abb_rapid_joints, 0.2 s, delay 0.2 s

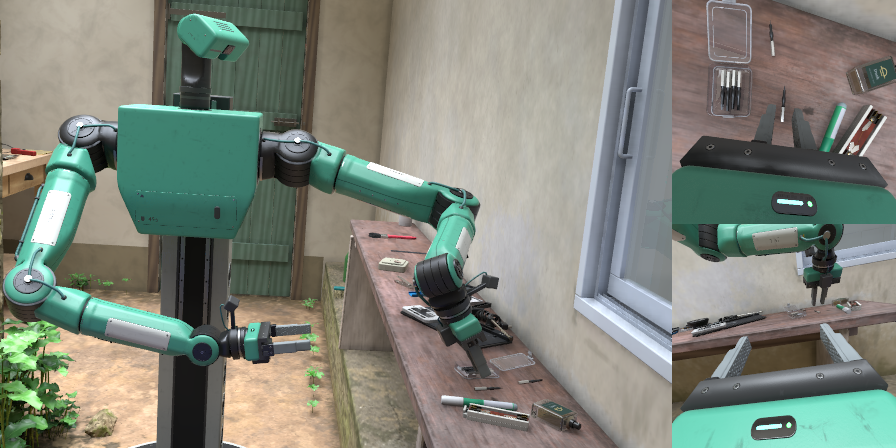R joints 45 7 -97 87 -136 -20 0, 383 290 852, 2 99 15, 100 -3 2, 96. L joints 44 72 -56 95 -131 93 116, 517 629 855, -4 50 -87, 100 10 0, 24. Torso joints 634. Camera 1806 234 1355, -98 7 -18, 6 100 7
T_ROB_R: MoveAbsJ [45.1,6.7,-96.9,87.5,-135.7,-20.0,-0.5], vmax, fine, tool0;
T_ROB_R: g_MoveTo 96.2;
T_ROB_L: MoveAbsJ [44.1,72.4,-56.3,94.6,-130.7,93.4,116.5], vmax, fine, tool0;
T_ROB_L: g_MoveTo 23.5;
Set_torso [633.9];

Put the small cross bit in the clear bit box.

T_ROB_L: MoveAbsJ [42.9,69.7,-56.7,91.1,-131.4,93.2,120.1], vmax, fine, tool0;
T_ROB_L: g_MoveTo 20.5;
